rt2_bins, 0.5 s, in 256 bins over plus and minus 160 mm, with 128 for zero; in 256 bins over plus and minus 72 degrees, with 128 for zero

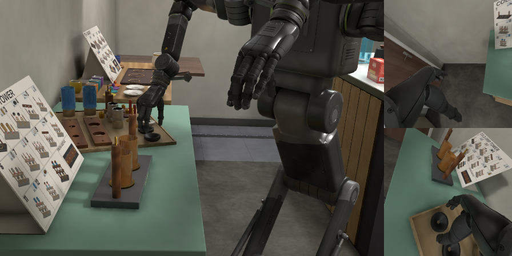R 197 -432 62, 0 0 -100, 98 21 0, 76, tips 15 1 124, 24 92 125, 7 93 125, -10 40 66, -22 39 60. L 510 199 345, 0 0 -100, -100 0 0, 96, tips 15 12 123, 21 -106 124, 4 -106 125, -13 -107 122, -28 -104 102. Base. Camera 1139 632 528, -70 -65 -31, -69 72 4

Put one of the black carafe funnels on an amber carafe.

0 128 128 113 128 128 128 53 128 128 128 128 128 128 128 128 128 128 128 128 128 128 128 128 128 128 128 128 128 0 128 128 128 128 128 128 128 128 128 128 128 128 128 128 128 128 128 128
